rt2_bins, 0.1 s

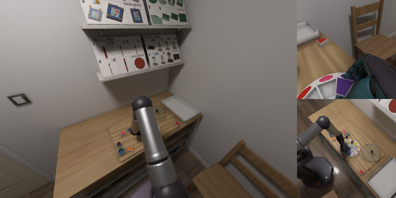R 485 -235 47, 41 -54 -73, -79 -61 0, 26, tips 16 17 124, 15 72 126, 6 45 63, -10 42 56, -22 42 51. Base. Camera 18 108 831, 69 -41 -59, -51 -86 0

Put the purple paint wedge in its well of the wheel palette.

0 127 134 132 135 133 132 149 128 128 128 128 128 128 128 128 129 128 128 130 128 128 129 128 128 128
